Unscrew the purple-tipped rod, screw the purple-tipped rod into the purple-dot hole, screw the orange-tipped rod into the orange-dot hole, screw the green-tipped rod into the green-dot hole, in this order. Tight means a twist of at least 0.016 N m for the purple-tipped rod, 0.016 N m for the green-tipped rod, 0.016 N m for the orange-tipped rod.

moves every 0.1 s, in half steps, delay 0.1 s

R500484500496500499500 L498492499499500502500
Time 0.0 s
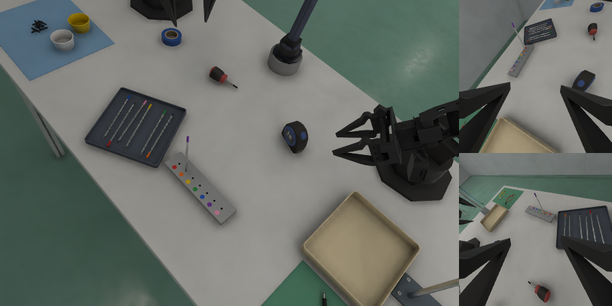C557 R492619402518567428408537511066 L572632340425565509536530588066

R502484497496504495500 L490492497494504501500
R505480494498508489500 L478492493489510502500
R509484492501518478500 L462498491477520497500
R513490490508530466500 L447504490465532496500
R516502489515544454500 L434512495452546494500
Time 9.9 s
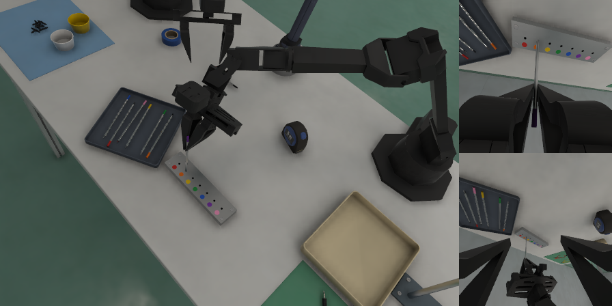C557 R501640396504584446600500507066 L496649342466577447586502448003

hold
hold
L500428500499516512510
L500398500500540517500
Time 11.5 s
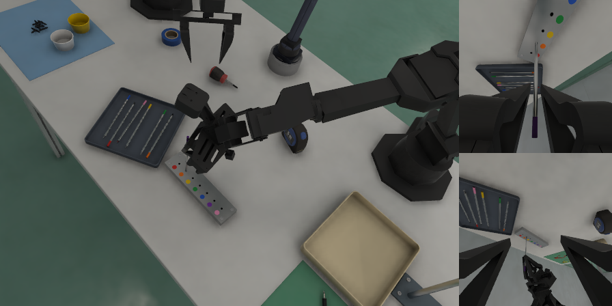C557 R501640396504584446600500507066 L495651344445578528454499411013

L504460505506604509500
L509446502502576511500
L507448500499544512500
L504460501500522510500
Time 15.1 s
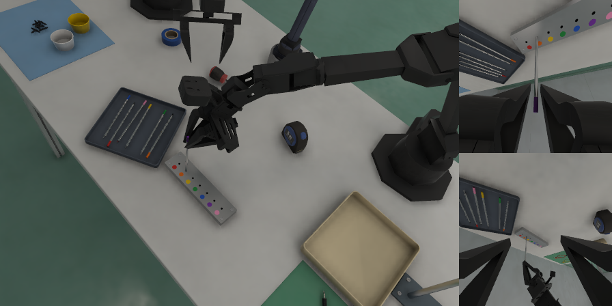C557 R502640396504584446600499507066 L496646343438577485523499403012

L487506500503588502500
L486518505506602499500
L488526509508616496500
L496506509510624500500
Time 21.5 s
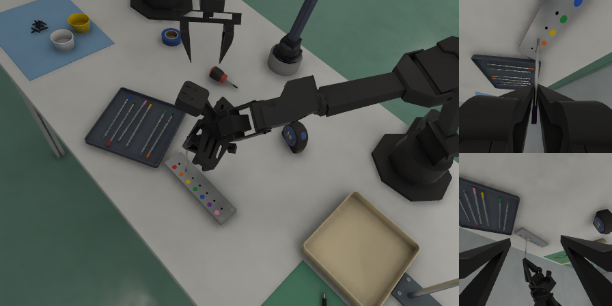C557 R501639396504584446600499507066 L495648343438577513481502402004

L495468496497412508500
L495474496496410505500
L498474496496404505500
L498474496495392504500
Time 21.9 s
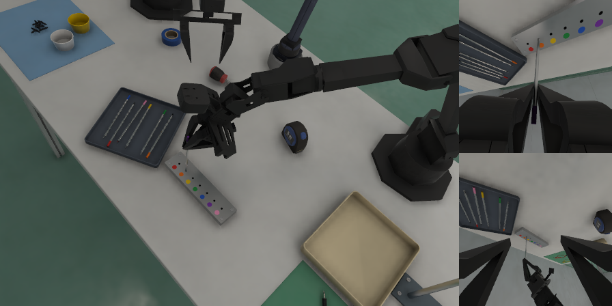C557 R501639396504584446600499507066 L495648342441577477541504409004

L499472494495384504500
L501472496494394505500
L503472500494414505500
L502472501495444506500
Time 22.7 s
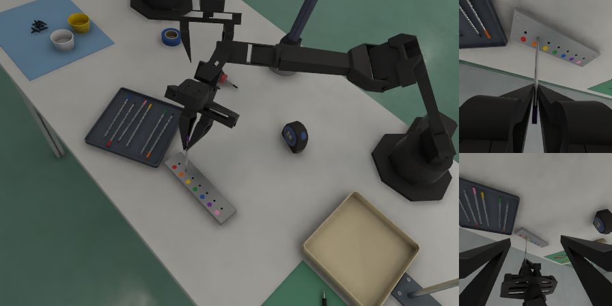C557 R501639396504584446600499507066 L496648341471576442590502457007

L499394504500578517500
L499398504498604519500
L499430504495616514500
L499458504493614512500
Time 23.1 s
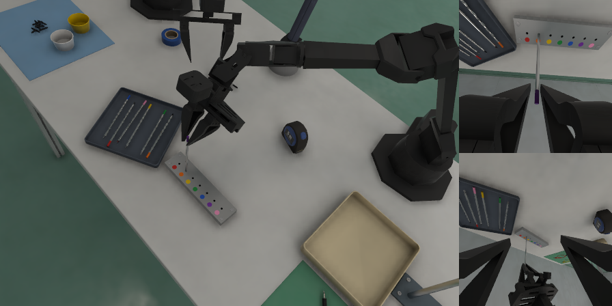C557 R501639396504584446600499507066 L496643343446576463558502419012

L500470500494602511500
L500474497497592510500
L496490495501586506500
L491508496504590501500
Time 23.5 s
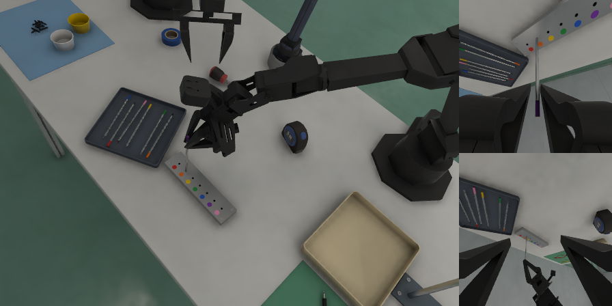C557 R501639396504584446600499507066 L496647343436577495504497400012

L490518500507602500500
L491524506510614497500
L494506508509624502500
L498482509509624504500
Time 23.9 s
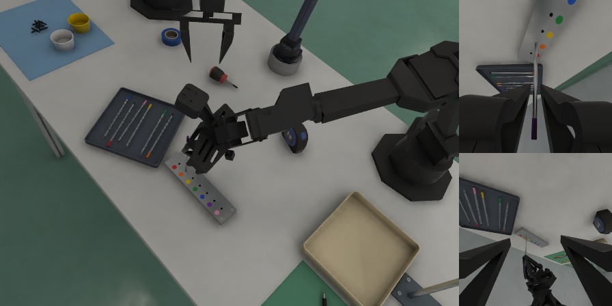C557 R501639396504584446600499507066 L495652344445579528454499411012

L504460505506604509500
L508446503502576511500
L506448502502544511500
hold
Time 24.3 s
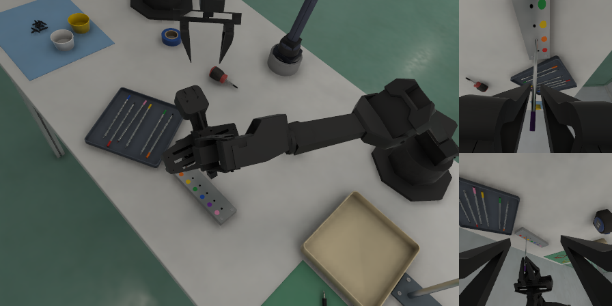C557 R501639396504584446600499507066 L496649345466577555415499448012

hold
hold
L496456502498486509487
L498438503497466510500
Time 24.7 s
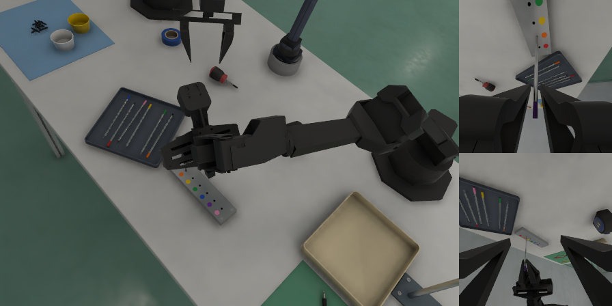C557 R501639396504584446600499507066 L496648345468576557412499452008

L496428502496432512500
L494420501498404513500
L495422496499384514500
L496424495500376517500
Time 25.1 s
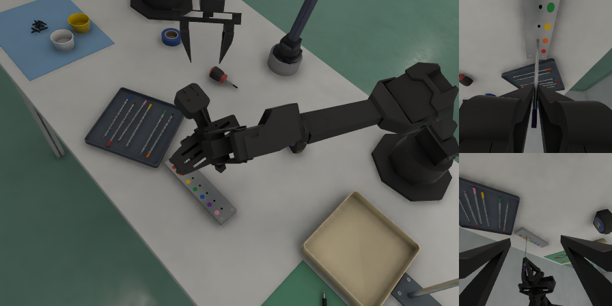C557 R501639396504584446600499507066 L496649344452577542435501424003

L499426494500382517500
L500428497500392517500
L497446498499404514500
L495462496497412510500
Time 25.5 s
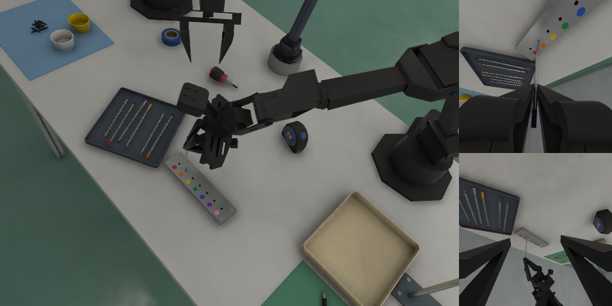C557 R501639396504584446600499507066 L496649343437577504496502400003

L497468498497410508500
L497468498495404506500
L496468495495392504500
L498468493495384504500
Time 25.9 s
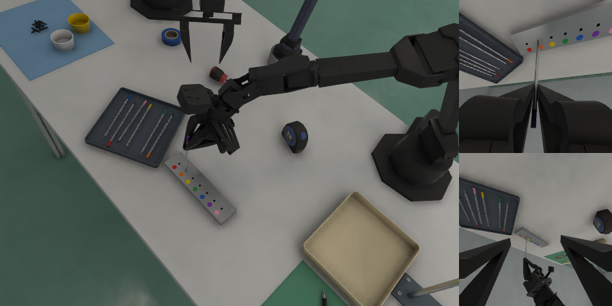C557 R501639396504584446600499507066 L496649342443577473547504412003

L499466494494394505500
L500466497494412508500
L500466500494444508500
hold
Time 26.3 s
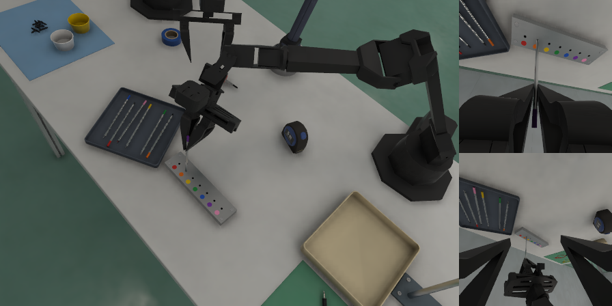C557 R501639396504584446600499507066 L497649341469577444589502454003

hold
L497428500499516512510
L497398498500540517500
L497394500500576517500
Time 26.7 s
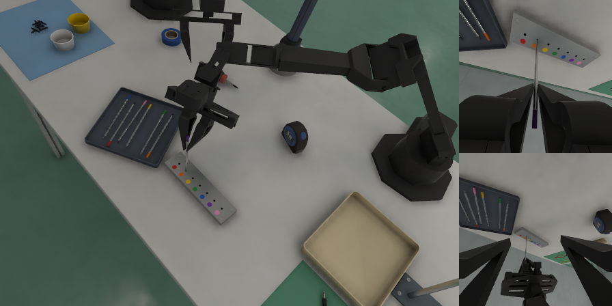C557 R501639396504584446600499507066 L496648342468577445587501451013

L497400500498604519500
L498432503495616514500
L499456504493614512500
L502466501496602512500
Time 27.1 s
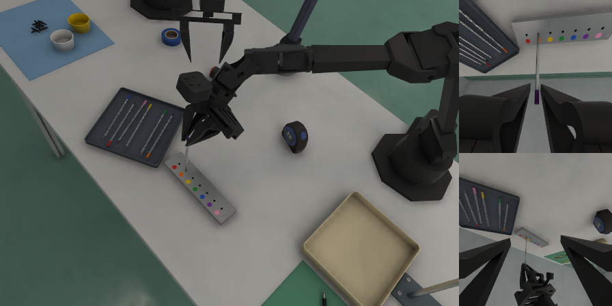C557 R501639396504584446600499507066 L496644343442576472544500410013

L501470498497592510500
L498486496501586506500
L492504497503588502500
L492516501506602499500
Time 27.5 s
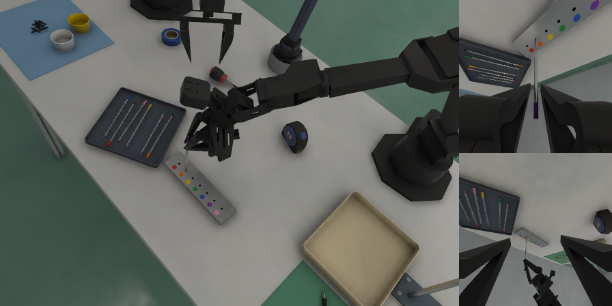C557 R501639396504584446600499507066 L496647343436577503492497400013

L491526506510616497500
L494508508510624500500
L498484509509624504500
L504460505506604509500
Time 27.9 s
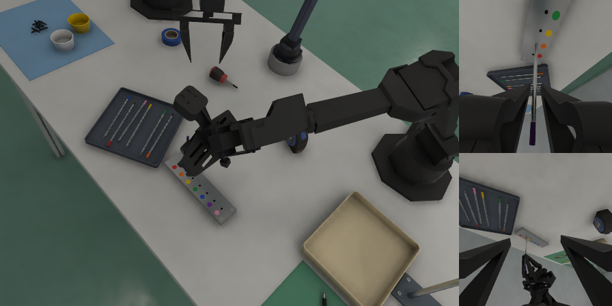C557 R501639396504584446600499507066 L495652344454578542433500426013

L509446502503576512500
L508448499502544511500
hold
hold
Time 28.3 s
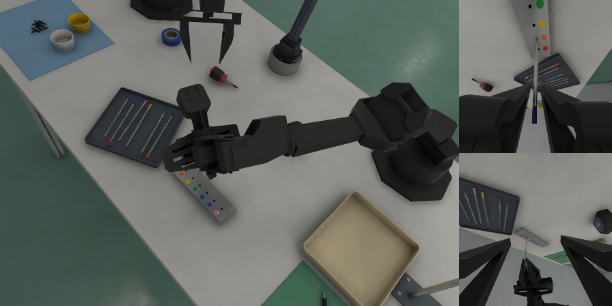C557 R501639396504584446600499507066 L497647344468576556412499452013

L497478500499504504500
hold
hold
L496458505498486509487
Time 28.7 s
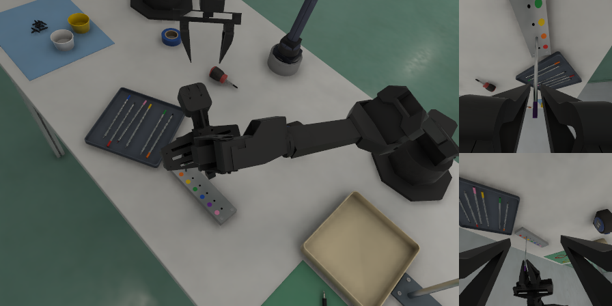C557 R501639396504584446600499507066 L497647344468576557412498453013

L497440508497468510500
L495430506498434513500
L495420504498404513500
L494422501499384514500
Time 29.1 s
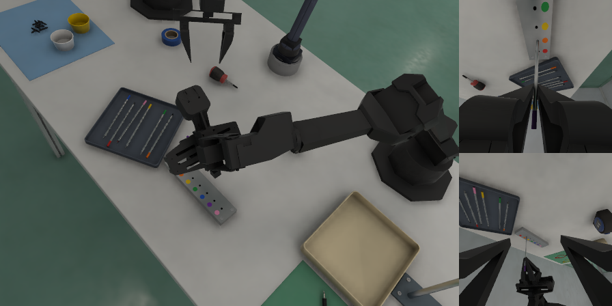C557 R501639396504584446600499507066 L496649344459577549423501436004

L496424499500376517500
L497426500500382517500
L497430500498392519500
L493446502499404514500
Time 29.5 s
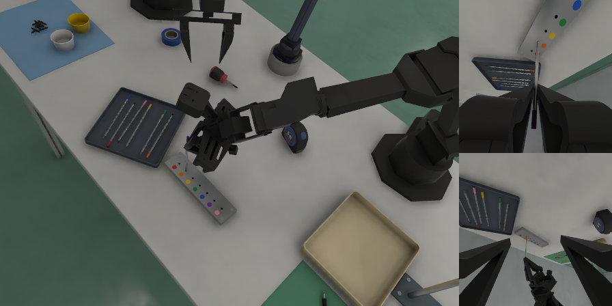C557 R501639396504584446600499507066 L496649343438578509488502401004

L490464503497410510500
L492468501497410508500
L493468500497404508500
L492468497495392506500
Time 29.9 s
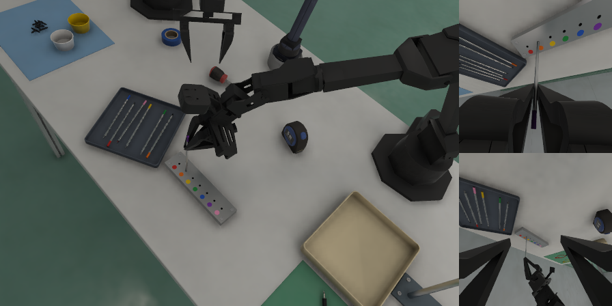C557 R501639396504584446600499507066 L496649343442578477540503408004

L495466494495384506500
L498466496494392508500
L500466497494412508500
L500466497494444508500
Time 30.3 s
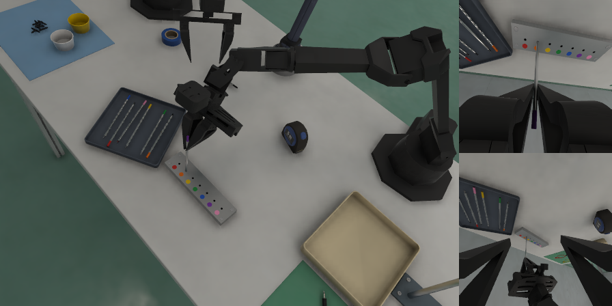C557 R501639396504584446600499507066 L497649342462578450582502442004

hold
hold
L497428498497516510510
L497396498498540516509
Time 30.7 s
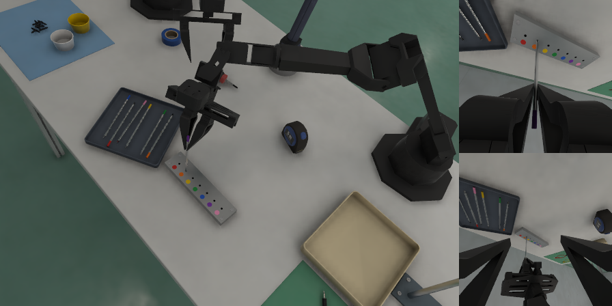C557 R501639396504584446600499507066 L497649342471577443590502457003

L496390499497576518500
L496398502498604519500
L498430503496616515500
L499456504496614512500
